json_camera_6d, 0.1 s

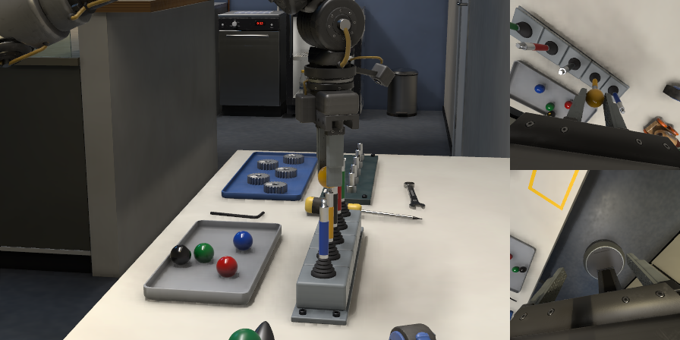R -399 -45 969, 1 97 24, -82 14 -55, 110. L 104 6 1181, 2 97 24, 21 24 -95, 31. Camera 456, -1 -97 -24
{"right": {"position": [-0.399, -0.045, 0.969], "rotation": [0.571, 0.191, -0.799, -0.821, 0.144, -0.552], "gripper": 0.110}, "left": {"position": [0.104, 0.006, 1.181], "rotation": [0.977, -0.069, 0.200, 0.211, 0.235, -0.949], "gripper": 0.031}}

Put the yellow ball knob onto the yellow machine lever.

{"right": {"position": [-0.399, -0.045, 0.969], "rotation": [0.570, 0.191, -0.799, -0.821, 0.144, -0.552], "gripper": 0.110}, "left": {"position": [0.104, 0.008, 1.181], "rotation": [0.984, 0.024, -0.179, -0.179, 0.240, -0.954], "gripper": 0.000}}
